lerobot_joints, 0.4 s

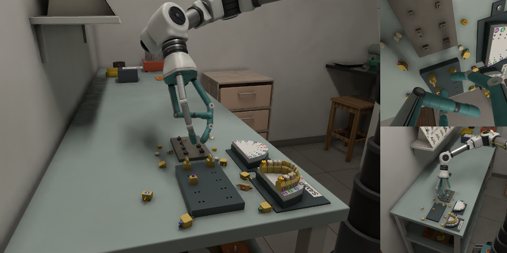R joints 81 44 -99 89 -66 59 76, 510 -27 68, -12 53 -84, -71 55 45, 49, tips 0 53 154, 17 10 199, -17 10 199. Torso joints 402. Base. Camera 606 518 311, -15 -92 -36, -99 16 -1
{"j1.pos": 80.5, "j2.pos": 44.1, "j3.pos": -98.6, "j4.pos": 88.8, "j5.pos": -65.9, "j6.pos": 58.7, "j7.pos": 76.0, "grip.pos": 28, "thumb_x.pos": 0.0, "thumb_y.pos": 53.3, "thumb_z.pos": 154.0, "index_x.pos": 17.1, "index_y.pos": 9.6, "index_z.pos": 199.1, "middle_x.pos": -17.1, "middle_y.pos": 9.6, "middle_z.pos": 199.1, "t1.pos": 401.7, "forward.pos": 0.0, "left.pos": 0.0, "turn_left.pos": 0.0}

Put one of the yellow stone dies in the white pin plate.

{"j1.pos": 66.7, "j2.pos": 44.2, "j3.pos": -92.1, "j4.pos": 71.9, "j5.pos": -42.8, "j6.pos": 56.1, "j7.pos": 81.6, "grip.pos": 28, "thumb_x.pos": 0.0, "thumb_y.pos": 53.8, "thumb_z.pos": 153.6, "index_x.pos": 17.2, "index_y.pos": 9.5, "index_z.pos": 199.1, "middle_x.pos": -17.2, "middle_y.pos": 9.5, "middle_z.pos": 199.1, "t1.pos": 401.7, "forward.pos": 0.0, "left.pos": -0.1, "turn_left.pos": 0.0}
